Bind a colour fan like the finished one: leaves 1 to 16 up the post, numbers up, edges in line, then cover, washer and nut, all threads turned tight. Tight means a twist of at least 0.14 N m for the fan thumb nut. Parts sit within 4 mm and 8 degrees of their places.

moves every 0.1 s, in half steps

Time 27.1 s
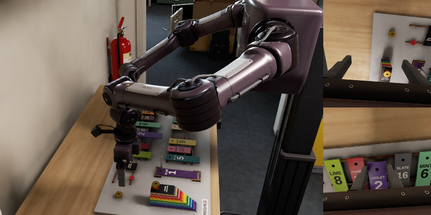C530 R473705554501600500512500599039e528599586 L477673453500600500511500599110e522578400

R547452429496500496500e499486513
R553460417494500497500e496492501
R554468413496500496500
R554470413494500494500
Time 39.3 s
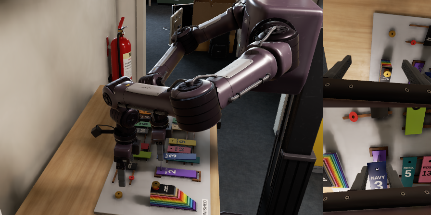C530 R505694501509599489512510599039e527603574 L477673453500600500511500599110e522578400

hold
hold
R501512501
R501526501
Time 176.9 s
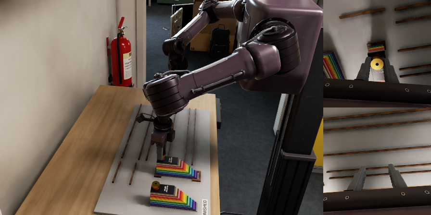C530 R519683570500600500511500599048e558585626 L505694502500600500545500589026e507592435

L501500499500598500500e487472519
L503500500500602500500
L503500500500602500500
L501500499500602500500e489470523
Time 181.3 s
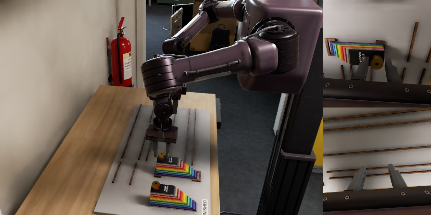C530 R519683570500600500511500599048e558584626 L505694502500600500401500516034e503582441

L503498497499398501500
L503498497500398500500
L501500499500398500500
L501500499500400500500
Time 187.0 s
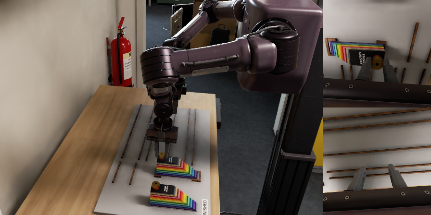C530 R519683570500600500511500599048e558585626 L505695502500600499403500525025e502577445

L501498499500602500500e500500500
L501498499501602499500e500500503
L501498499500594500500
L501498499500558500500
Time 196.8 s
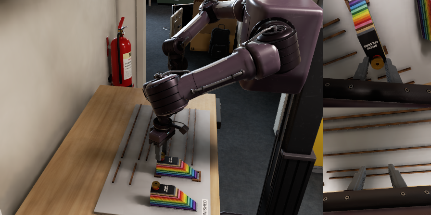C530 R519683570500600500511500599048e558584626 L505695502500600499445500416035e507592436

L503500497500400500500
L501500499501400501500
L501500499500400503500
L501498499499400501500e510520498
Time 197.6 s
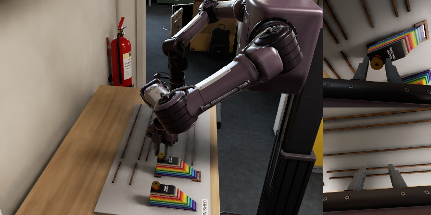C530 R519683570500600500511500599048e558585626 L505695502500600499587499451035e513603432

L501498499501400501500
L501500499500400503500e500500503
L503500497499400501500
L500498500500400500500e496496504
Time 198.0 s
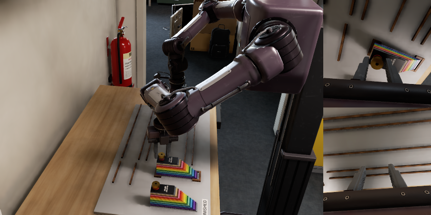C530 R519683570500600500511500599048e558584626 L505695502500600499597500526035e514604432

L501500499500406500500
L500498500500442500500
hold
L503498497
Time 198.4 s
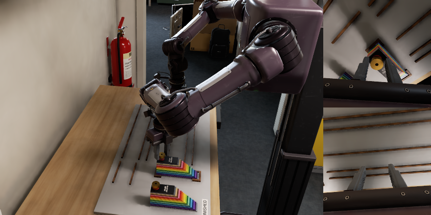C530 R519683570500600500511500599048e558585626 L505695502500600499582500558035e514604432

L503498497501500501500
hold
L500500497500500500500
hold
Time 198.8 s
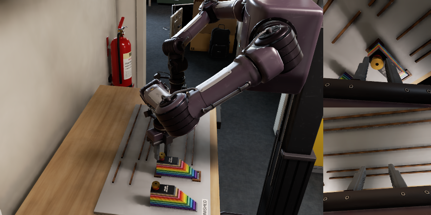C530 R519683570500600500511500599048e558585626 L505695502500600500581500558035e514604432

L501498499
L501498499500500500486
L501498499e494494506
L503498500
hold
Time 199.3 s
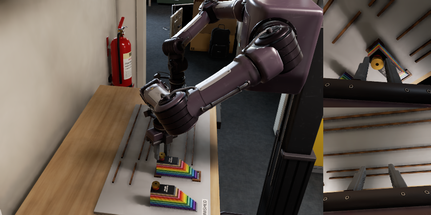C530 R519683570500600500511500599048e558585626 L505695502500600499581500558033e514603432

hold
hold
L503498497500502500500
L503500497500514500494
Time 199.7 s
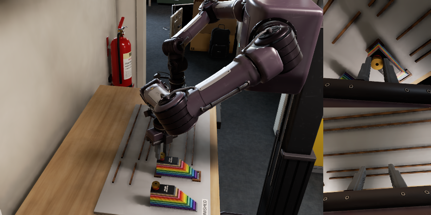C530 R519683570500600500511500599048e558585626 L505695502500600499583500556025e514603432

L503500500500530500500
L503500500500560500500
L501500499500588500500
L501500499500598500500
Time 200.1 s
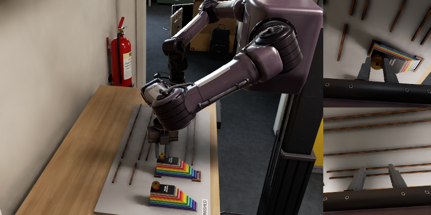C530 R519683570500600500511500599048e558585626 L505695502500600499599500517025e512601433

L501500499500600500500e483472512
L501500499500600500500
L501500499500600500500
L501500499500600500500
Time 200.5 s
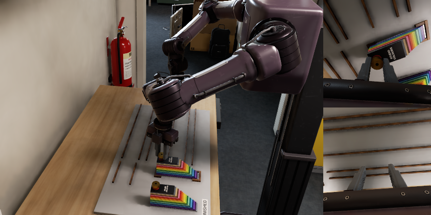C530 R519683570500600500511500599048e558585626 L505695502500600500577500436025e509595434

L501500499499600499500
L501500499499600499500e485470519
L501500499500600500500
L501500499500600500500
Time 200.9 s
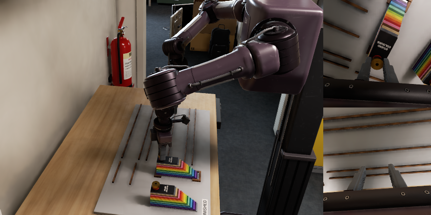C530 R519683570500600500511500599048e558585626 L505695502500600500510500401025e506589437

L501498499500600500500
L501498499500600500500e489468523
L501498499499602499500
L501498499499600499500
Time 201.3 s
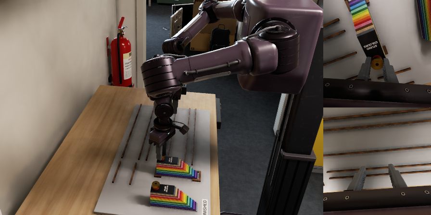C530 R519683570500600500511500599048e558584626 L505695502500600499437499422025e503582442

L501498499500600500500
L501498499501600499500e496484513
L501498499500600500500e500500503
L503498500500600500500e500500503
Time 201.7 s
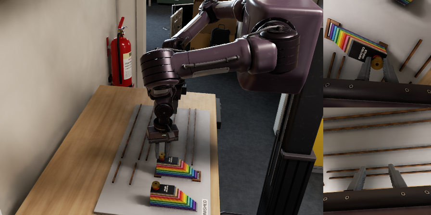C530 R519683570500600500511500599048e558585626 L505695502500600499402500478025e502579444

L501498499501600499500e500500503
L501498499501600499500e500500503
L503498500500600500500e499496504
L503498500500600500500
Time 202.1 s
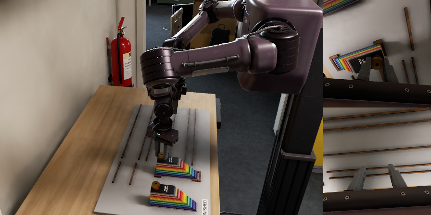C530 R519683570500600500511500599048e558585626 L505695502500600499415500552025e502578445

L503498500499594499500
L503498500500558500500
L501498499501520499500
hold
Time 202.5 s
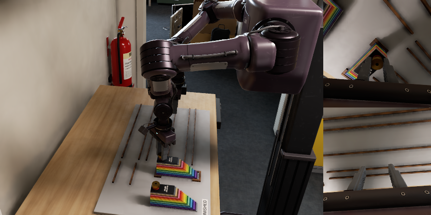C530 R519683570500600500511500599048e558585626 L505695502500600499447501585025e502574448

hold
L501498499500500500510
hold
hold
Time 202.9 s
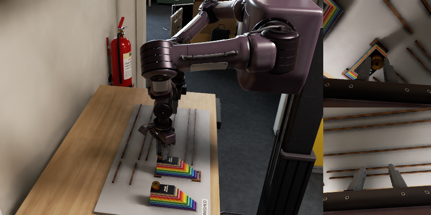C530 R519683570500600500511500599048e558585626 L505695502500600499447501585033e502574448

hold
L503498497500496500500
L503498497500486500500
L503500497500470500500
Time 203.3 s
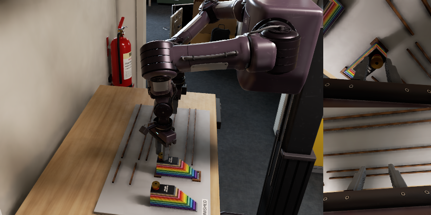C530 R519683570500600500511500599048e558585626 L505695502500600499443501582035e502574447

L500500497501438501500
L500500497501408501500
L503500497500396500500
L503500497500394500500
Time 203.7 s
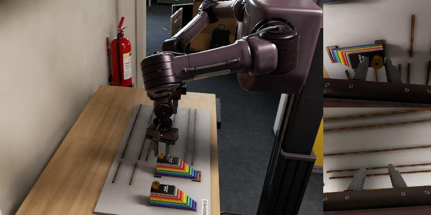C530 R519683570500600500511500599048e558585626 L505695502500600500403500523035e503580442

L501498499499394501500
L501498499499392501500
L503500497500394500500
L503500497501394501500
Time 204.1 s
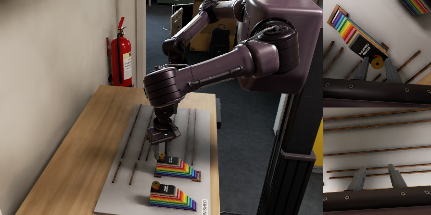C530 R519683570500600500511500599048e558585626 L505695502500600499417500444035e505588438

L501500499500394503500
L501500499500394500500
L501498499500394500500
L501498499499394501500
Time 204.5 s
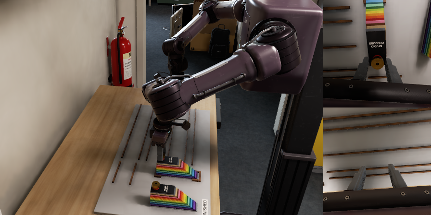C530 R519683570500600500511500599048e558585626 L505695502500600499484499401035e509595435

L503500497499394501500
L503500497501392501500
L501498499501392501500e513520493
L501498499500394500500
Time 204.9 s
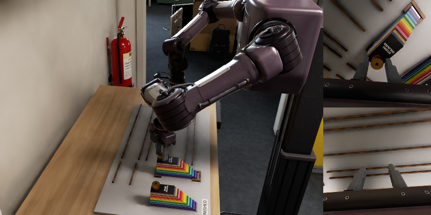C530 R519683570500600500511500599048e558585626 L505695502500600500562500422035e512601432

L501500499500394500500e510518501
L503500497499394501500e503506503
L501498499499394501500e500502503
L503498500501394501500e499498501
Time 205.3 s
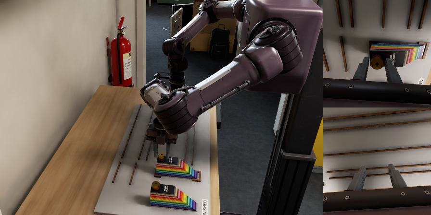C530 R519683570500600500511500599048e558585626 L505695502500600499600500492035e513603432

L503500500501394501500e497496503
L501498499500394500500e499498504
L501498499500392500500e499500504
L501500499500392500500e500502503
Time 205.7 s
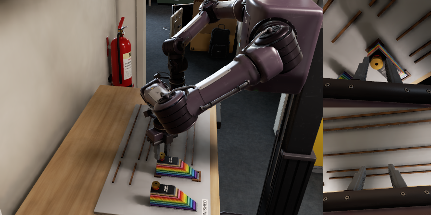C530 R519683570500600500511500599048e558585626 L505695502500600499574500568035e513603432

L501500499500394500500
L501498499500402500500
L501498496499438501500
hold
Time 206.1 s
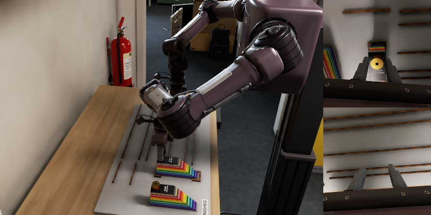C530 R519683570500600500511500599048e558585626 L505695502500600499524501597035e515606432

L501498499501498501500
hold
hold
L501500499500500500484
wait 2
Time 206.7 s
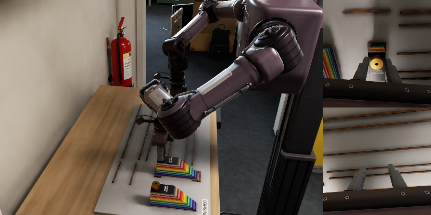C530 R519683570500600500511500599048e558585626 L505695502500600499524501597034e515606432

L503500497
hold
hold
L501500499500502500500
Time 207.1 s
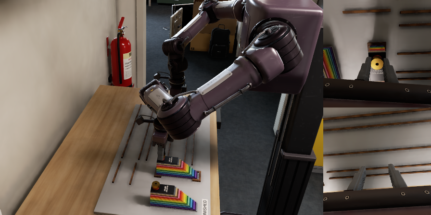C530 R519683570500600500511500599048e558585626 L505695502500600500524500597025e516606431

L501500499500514500491
L501502499500530500500
L501502499500560500500e486482509
L501502499500590500500
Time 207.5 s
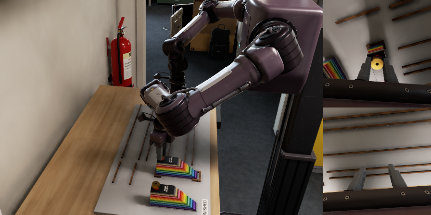C530 R519683570500600500511500599048e558585626 L505695502500600500556500583024e514604432

L501502499499602499500
L501502499500604500500
L501502499500604500500
L501502499500604500500e483472514
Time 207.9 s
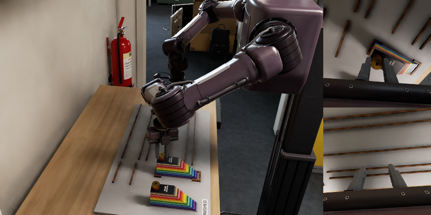C530 R519683570500600500511500599048e558585626 L505695502500600500598500518024e511599433

L501502499500604500500
L501500499500604500500
L501500499500604500500
L501500499500602500500e485470519
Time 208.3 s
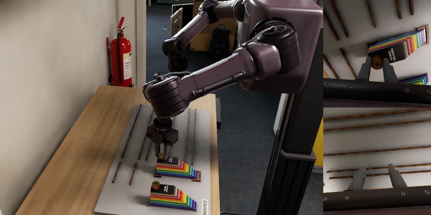C530 R519683570500600500511500599048e558585626 L505695502500600500582500442024e508593435

L501500499500602500500
L501500499500604500500
L501500499500604500500
L501500499500602500500e488468524
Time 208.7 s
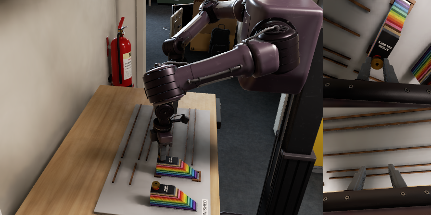C530 R519683570500600500511500599048e558585626 L505695502500600500516500401024e505587438

L501500499500602500500
L501500499500602500500
L501500499500602500500
L501500499499604499500e496486518
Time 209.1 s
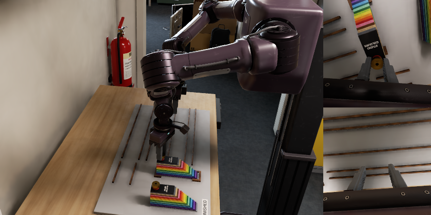C530 R519683570500600500511500599048e558585626 L505695502500600500450500414024e503579443

L501500499499604499500
L501500499500602500500e499496507
L501500499500602500500e501508496
L501500499500596500500
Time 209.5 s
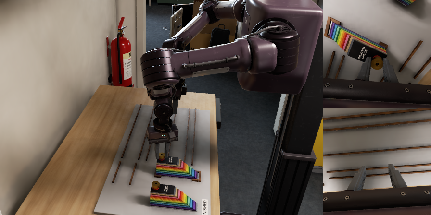C530 R519683570500600500511500599048e558585626 L505695502500600499401500484024e502578444

L501500499500560500500
hold
L501500499500502500500
hold
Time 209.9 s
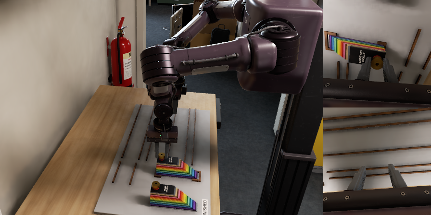C530 R519683570500600500511500599048e558585626 L505695502500600499400500502024e502577446

L501500499500502500500e501508496
L501500499500514500500e503514494
L501500499500526500500e503512494
L501500499500540500500
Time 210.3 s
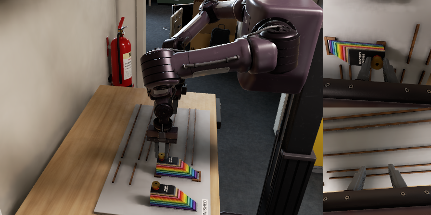C530 R519683570500600500511500599048e558584626 L505695502500600499401500512024e502579444

L501500499500552500500e500500503
L501500499500556500500e501508499
L501500499500552500500
L501500499500532500500
